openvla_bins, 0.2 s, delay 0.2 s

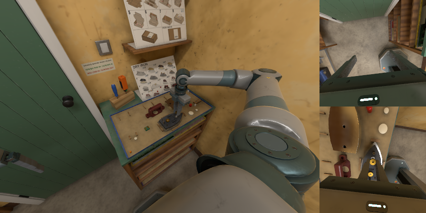R 114 40 716, -1 72 70, 55 59 -60, 22. L -534 277 397, 0 71 70, 83 -39 40, 128. Base. Head -34 44. Camera 619, 0 -71 -70

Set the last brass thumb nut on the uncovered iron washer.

128 133 133 128 128 128 26 128 128 128 128 128 128 255 128 128 128 128 128
